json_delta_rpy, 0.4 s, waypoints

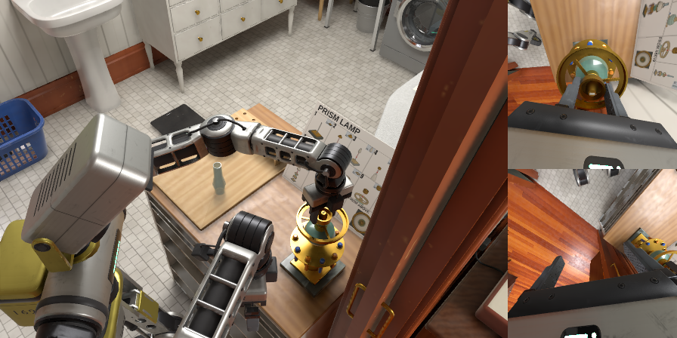R 389 -109 399, 0 0 -100, 0 100 0, 110. L 582 150 274, 0 2 -100, 93 38 1, 44. Base. Camera 378 -453 1151, 3 66 -75, 100 -5 0

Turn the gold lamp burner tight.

{"right": {"position": {"x": 0.0, "y": -0.2, "z": 0.0}}, "left": {"position": {"x": 0.8, "y": 0.2, "z": -0.1}, "rotation": {"roll": 0.0, "pitch": 0.0, "yaw": -56.1}, "grip": 0.29}}
